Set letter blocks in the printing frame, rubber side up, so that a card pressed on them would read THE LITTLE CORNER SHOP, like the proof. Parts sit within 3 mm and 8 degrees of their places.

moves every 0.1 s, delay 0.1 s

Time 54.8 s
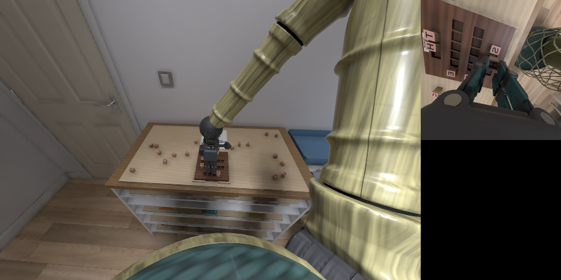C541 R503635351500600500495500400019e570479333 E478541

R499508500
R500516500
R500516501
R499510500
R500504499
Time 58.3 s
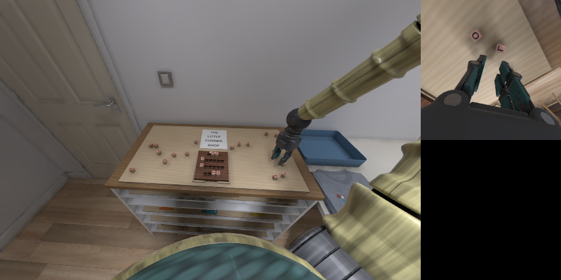C541 R592636367499600500552501414030e613477305 E478541

R511514501e491503516
hold
hold
hold
hold
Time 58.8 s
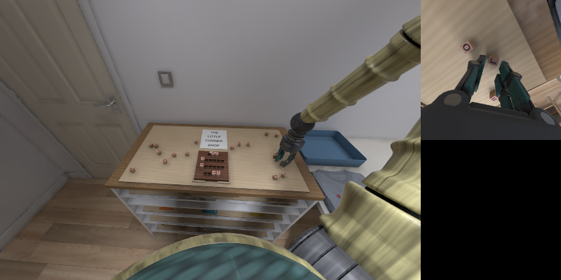C541 R597640368500600500554500416030e611479310 E478541

hold
R500507500
R501513500
R501513500
R500507500500499500470
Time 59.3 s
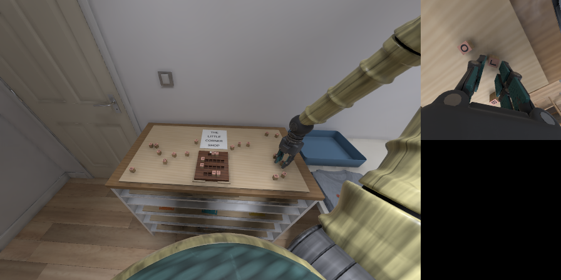C541 R597644368500600500554500416030e611480313 E478541

hold
hold
hold
R500498500
R500487500
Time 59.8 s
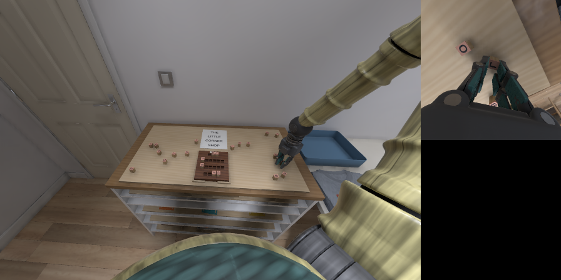C541 R597645368500600500555500416019e611481314 E478541

R497473500500502500500e492484480
R487465500501510500500e473475482
R474467501500520499500e461474488
R460479503500532499500e449479503
R451493503499540500500e438485516
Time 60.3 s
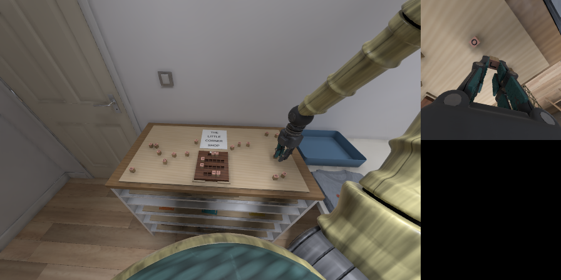C541 R590631369501600500536500407019e602472307 E478541

R448500504500543500500e434490520
R447501504500544500500e435494516
R447500502500545501500e436495512
R447500502500544501500e437497508
R447500503500544501500e438499505
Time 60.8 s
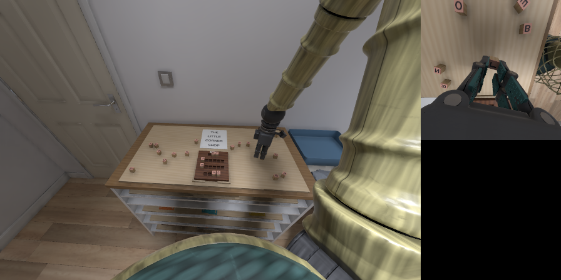C541 R562630370501600500458500409019e565466315 E478541

R447500504500544500500e437501501
R447499504500544500500e437503497
R447500503500544501500e435506493
R448500503501543501500e440507491
R449500503500543501500e443509488
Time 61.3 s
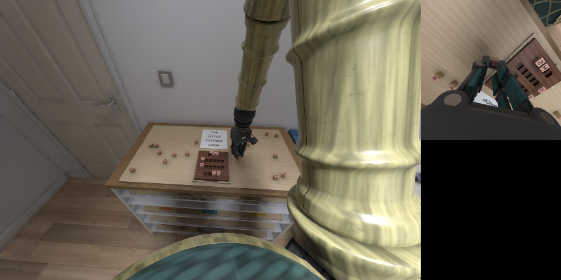C541 R534630371501600500405501468019e529467314 E478541

R451499504500542501500e442512485
R452500503500541500500e444514483
R455499503500540500500e461510487
R468500502500532501500e482505493
R486500502500517501500e497501499
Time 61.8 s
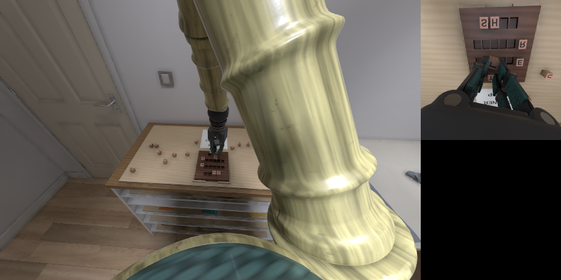C541 R510630373501600500409501542019e499474306 E478541

R498500500e503499501
Re504498501
hold
hold
Re506498502
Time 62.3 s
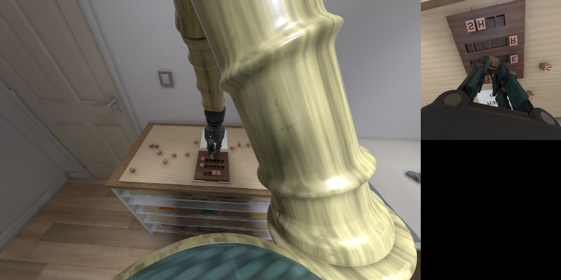C541 R507630373500600500413500550019e498474306 E478541

Re515495505
Re522494508
Re523494508
Re518496506
hold
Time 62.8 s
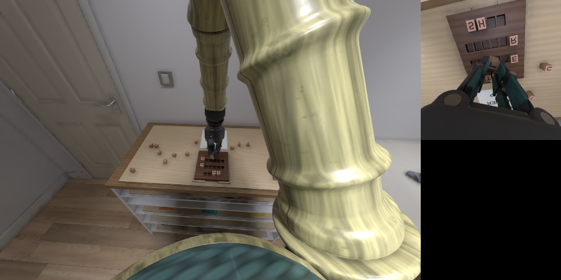C541 R507630373500600500413500550019e506472309 E478541

hold
hold
hold
R500500500500501500500
R500500500500503500500e502500502
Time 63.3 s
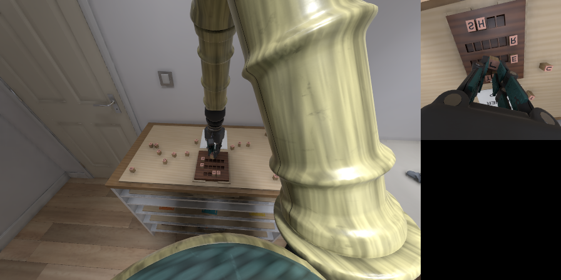C541 R507630373500600500413500550019e508471309 E478541

R499501499500506500500e505499503
R499501499500508500500e506499503
R499502499499509500500e506500504
R499502499499511499500e507500505
R498502498499513499500e508500505
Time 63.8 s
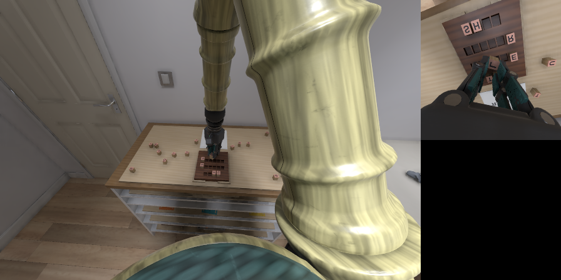C541 R507631373500600499421501561019e510471311 E478541

R498501499500514499500e509499505
R498501499500515500500e510499506
R497502499500516500500e511500506
R497503499500516499500e512501507
R497502500500517499500e512500507
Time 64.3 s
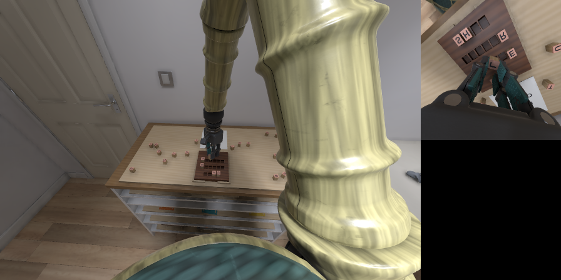C541 R506632372501600499441502580019e515471314 E478541

R497501500500518500500e512500507
R497501500500518500500e512500506
R496501501500517500500e511501506
R496501501500517500500e511501506
R496501501501516500500e511500506
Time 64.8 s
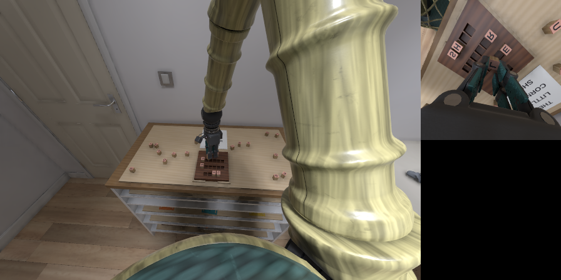C541 R504633373501600498470502595019e521471317 E478541

R497501501501515500500e511500506
R497501500501514500500e510501505
R497501501501512500500e509501504
R497500501500510500500e507501504
R497500501500509500500e506500504
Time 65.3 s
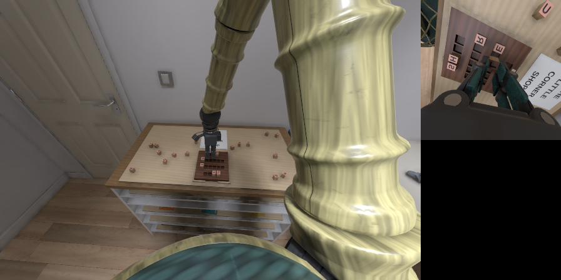C541 R502634373501600500495500600019e526471320 E478541

R498500500501507501500
R498500500501505501500e504500501
R499500500500503500500
hold
hold
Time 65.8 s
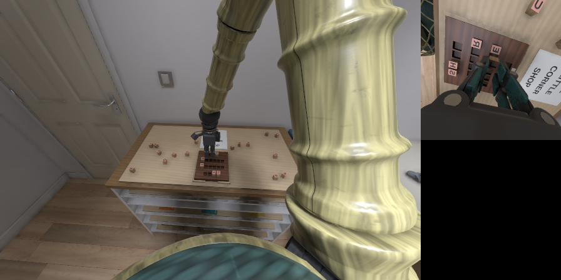C541 R501634373500600500505500600019e528472321 E478541

hold
hold
hold
R500510500
R500520500
R500520500
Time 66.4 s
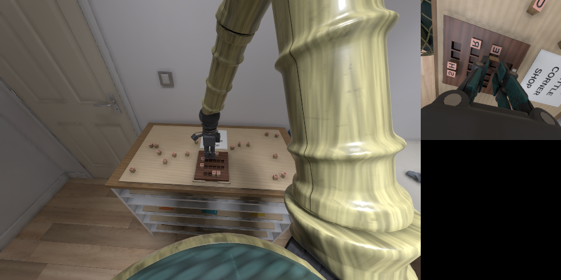C541 R502637374500600500505500600019e527472322 E478541

R500512500
R500504499
hold
R500500500500501500500
hold
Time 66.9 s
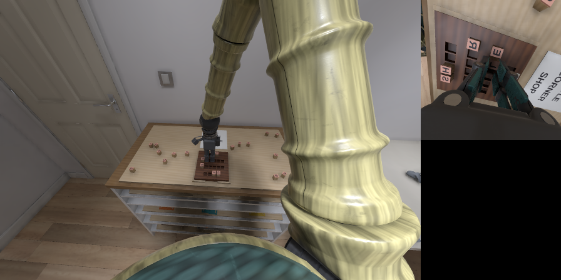C541 R502641373500600500505500600019e525476326 E478541

hold
R500503500
R500506500500500500511
R499505500
hold
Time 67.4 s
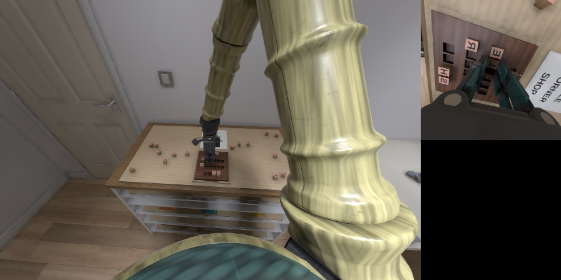C541 R502643373500600500506500600030e525477327 E478541

hold
R500497500
R499486502e507492492
R497475505500502500500e509487486
R493476513500506500500e503492489
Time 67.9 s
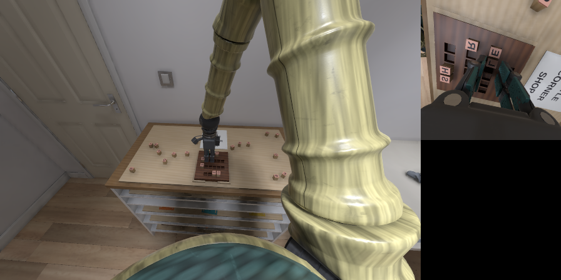C541 R501639374500600500506500600030e525476326 E478541

R489485524500510500500e493501498
R483495537500514500500e484510508
R478499546500517500500e478516514
R476500548500519499500e475521516
R476500547500519499500e474522516
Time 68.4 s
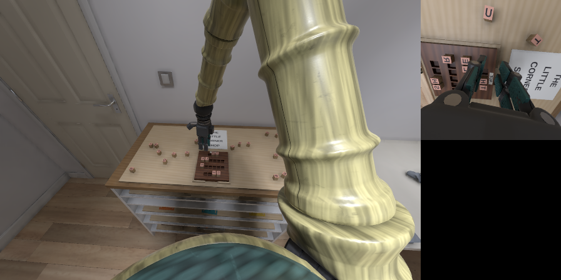C541 R493634391500600500530500595030e521477326 E478541

R479503542501517500500
R483507537501515501500
R488514526501510500500
R493518516501506500500
R497513506501503500500
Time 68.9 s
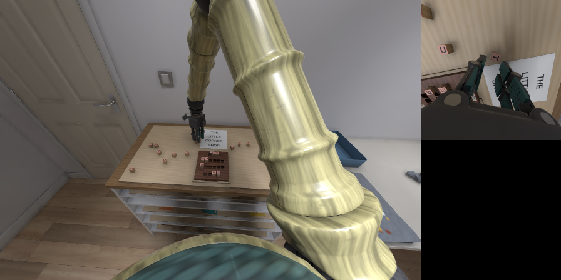C541 R483638410500600499553500585030e509489335 E478541

hold
R500499499
hold
hold
hold
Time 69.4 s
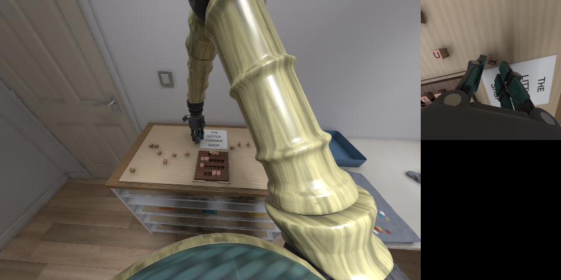C541 R483640411500600500555500584030e507492337 E478541

R501507500
R501513500
R500512500
R499507500500500500470
hold
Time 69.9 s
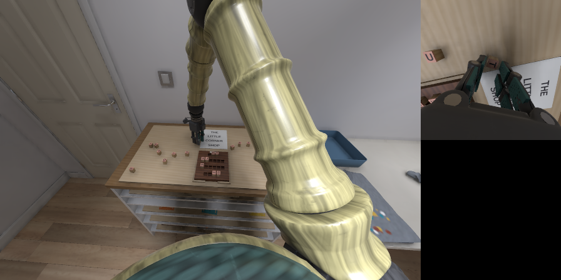C541 R483644411500600500555500584030e506494338 E478541

R500500499
hold
R501498499
R501486498
R503473494500498500500
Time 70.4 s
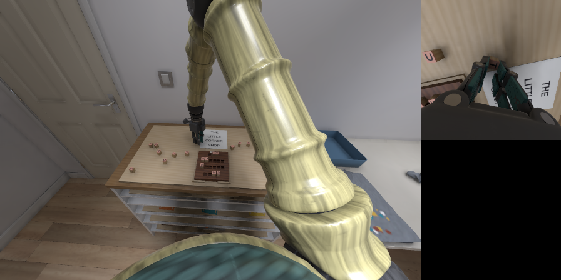C541 R484644411500600500555500584019e506494338 E478541

R508466485500494500500e517474481
R515468475500490500500
R523479464500486500500
R527493455499482500500
R529499451499481500500e532478485
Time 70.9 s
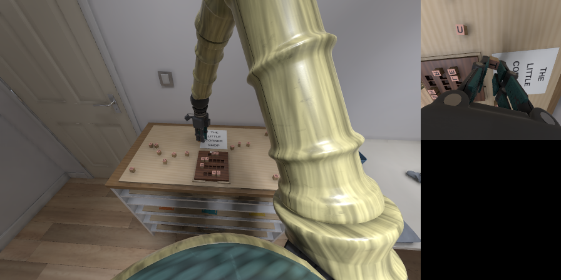C541 R491630398500600501540499592019e515480328 E478541

R529501451499481500500e532480485
R527502456499483500500e527485487
R522505463499485500500e520490491
R515509474499489499500e512496498
R510513484500494499500
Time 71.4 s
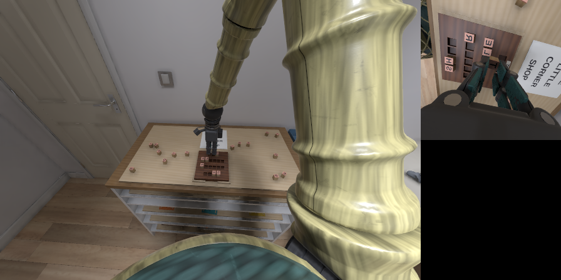C541 R505632376499600500509500600019e530471321 E478541

R505509493500497500500
hold
hold
hold
R499509500
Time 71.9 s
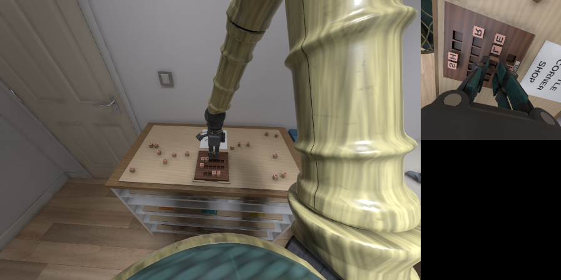C541 R507634373500600500505500600019e532471322 E478541

R499517500500501499500
R500517500
R499510500500500500500
R500505499
hold
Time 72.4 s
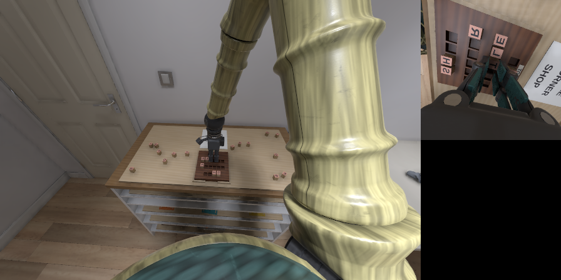C541 R507641373500600500505500600019e529475326 E478541

hold
hold
R500502500
R500504500500500500511
R500504500
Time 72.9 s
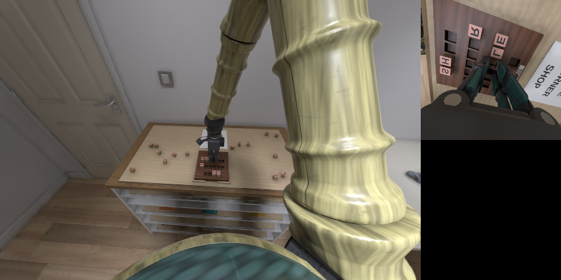C541 R507642373500600500505500600019e529475327 E478541

hold
hold
R500497500
R500486501500498500500
R502476503500495500500
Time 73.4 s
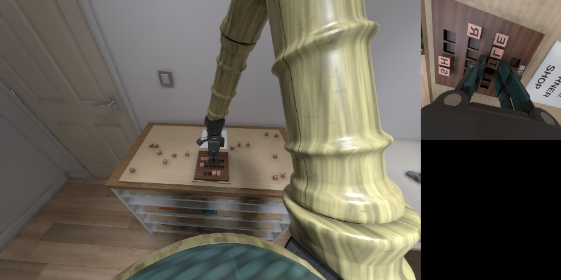C541 R507642373500600500505500600030e528476327 E478541

R506477507500486500500
R511487511500475500500e533497504
R516496519500463500500
R521499525500454501500
R523500526500450500500
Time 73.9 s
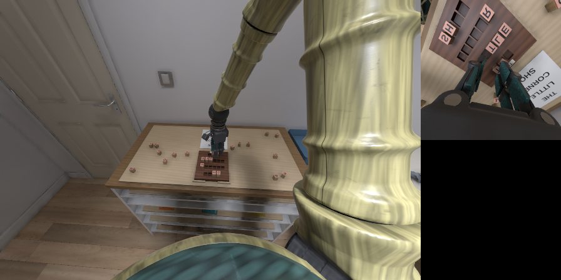C541 R513634380500600500461500592030e543473326 E478541

R522500526500450500500e560518521
R521500525500449500500e563522519
R522500526500449500500e562525516
R523500526500449500500
R522501524500451501500
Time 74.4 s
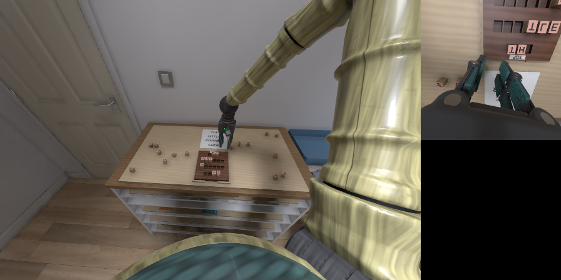C541 R524633394500600500403500522030e575483337 E478541

R519503522500455501500
R516507519501462500500e537527511
R511513513501473500500
R506517507500484500500
R502512503500492500500
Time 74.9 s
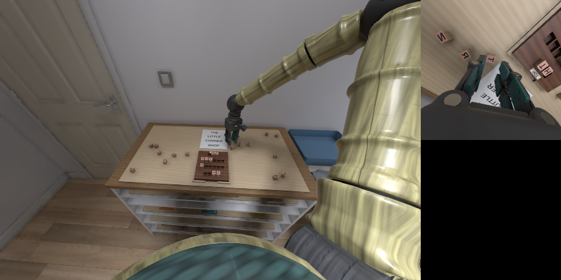C541 R533638404500600500410500456030e598498343 E478541

R500504501
hold
hold
hold
hold
R499506499
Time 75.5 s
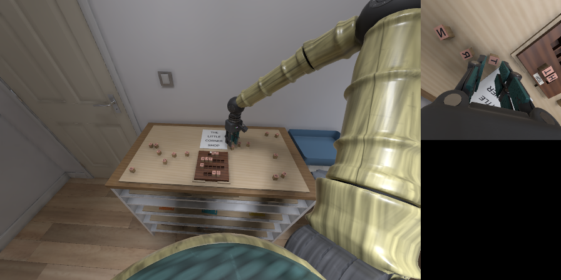C541 R534640405500600500412500452030e599501345 E478541

R499512498
R500512498
R500507499500500500470
hold
hold
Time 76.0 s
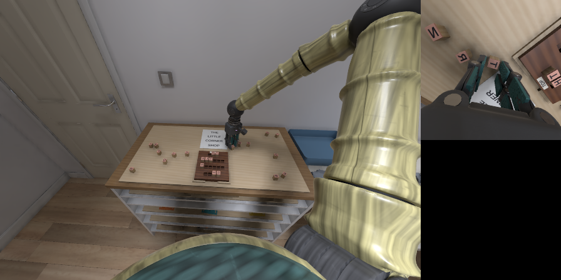C541 R534645404500600499412500452029e597502347 E478541

hold
R499498500
R499486499500501500500
R498473497501505500500e505487486
R494466492501514499500e499479481
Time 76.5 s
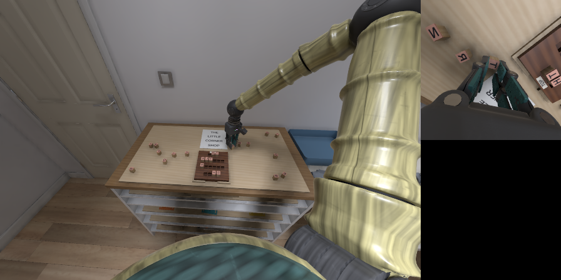C541 R533643404500600499412500453019e597501346 E478541

R490468486500525499500e487472480
R486480480499537500500
R482492477499546500500
R482499474499550499500e447469487
R482500474500551499500e444472485
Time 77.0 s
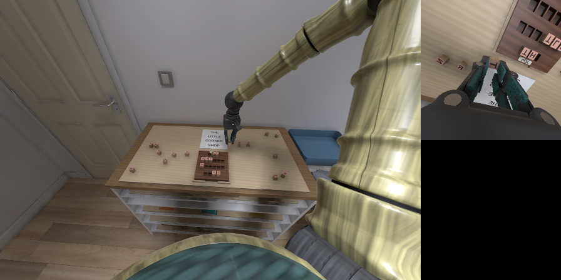C541 R528630396500600500400500505019e586486336 E478541

R482500474500551500500e444474483
R482499474500550500500e444478482
R482499474500551500500e444481480
R482500474500550500500e447485480
R484502477499545500500e453490483
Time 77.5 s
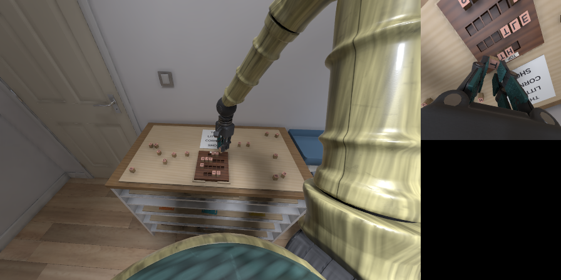C541 R519630382500600500445500584019e555473327 E478541

R486504481499538500500e461495487
R491509487500526500500e472500496
R495512491500516500500e481504503
R498509496500508500500e491504504
Re497502502
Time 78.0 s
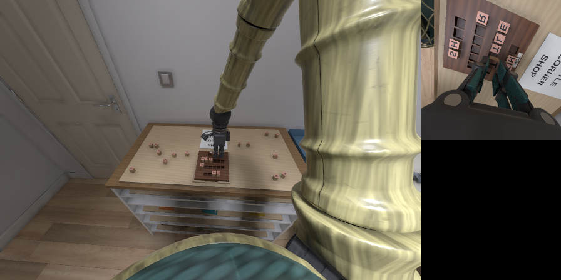C541 R513634373500600500503500600019e536471322 E478541

hold
hold
R499508500
R499516500
R499516500
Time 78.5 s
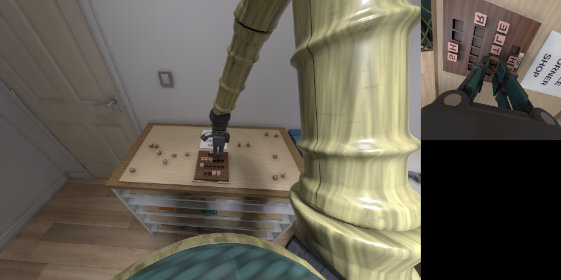C541 R512636373500600500505500600019e535472323 E478541

R500510500
R500504499
R500502499500501500500
hold
hold
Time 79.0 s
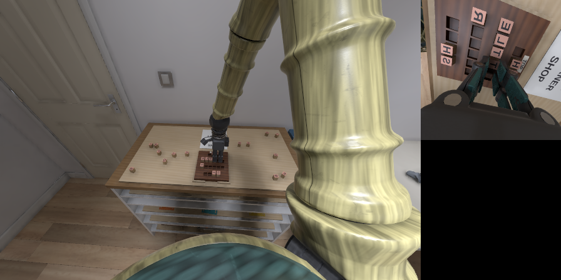C541 R512641373500600500506500600019e533475327 E478541

R500502500
R500505499500500500511
hold
hold
R500499500
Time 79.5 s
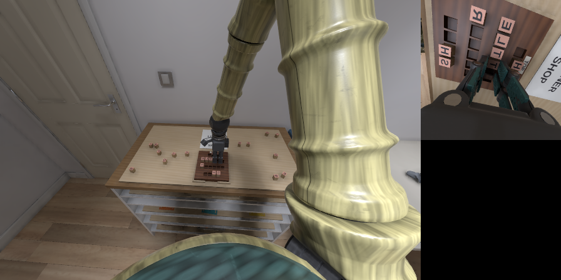C541 R512643373500600500506500600030e532476328 E478541

R500497500
R502486501500498500500
R506476501500496500500
R517478502500492500500
R529487504500486500500e537494496
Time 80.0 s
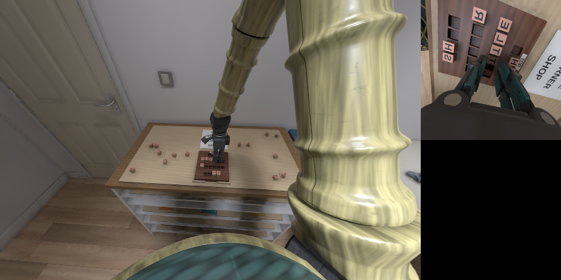C541 R514637373500600500503500600030e535472324 E478541

R543496508500479500500e551499503
R554499510500473500500
R558500509500471500500
R559499509500470500500
R559500510500470500500e568510497
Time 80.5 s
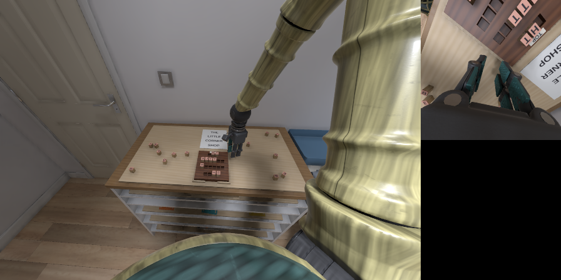C541 R537634377500600500464500593030e563471324 E478541

R558500510500471499500e568513494
R558501510500471499500e566515490
R559500510500470499500e565517487
R559499510500470499500e564520483
R558500511501471500500e561522481
